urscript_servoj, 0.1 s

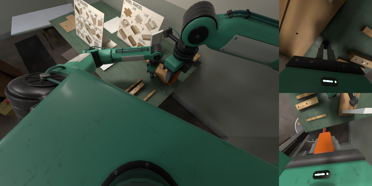R joints 93 15 -80 120 98 -98 37, 389 20 275, 0 -1 -100, 93 -37 0, 42. L joints 53 35 -68 105 61 -96 -30, 536 151 28, 0 0 -100, -100 4 0, 13. Torso joints 630. Base. Head 28 65. Camera 109 30 618, 37 20 -91, 48 -88 0
servoj([1.6184, 0.2683, -1.3997, 2.0882, 1.7033, -1.7171, 0.6463]) # right
rq_move(158) # right
servoj([0.9182, 0.6184, -1.1830, 1.8275, 1.0564, -1.6722, -0.5287]) # left
rq_move(224) # left
set_torso([0.630])
set_base([0.000, 0.000, 0.0000])
set_head([0.4953, 1.1299])

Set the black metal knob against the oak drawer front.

servoj([1.6198, 0.2680, -1.3983, 2.0879, 1.7052, -1.7181, 0.6466]) # right
rq_move(180) # right
servoj([0.9179, 0.6186, -1.1826, 1.8269, 1.0574, -1.6719, -0.5294]) # left
rq_move(171) # left
set_base([0.000, 0.000, 0.0005])
set_head([0.4979, 1.1282])
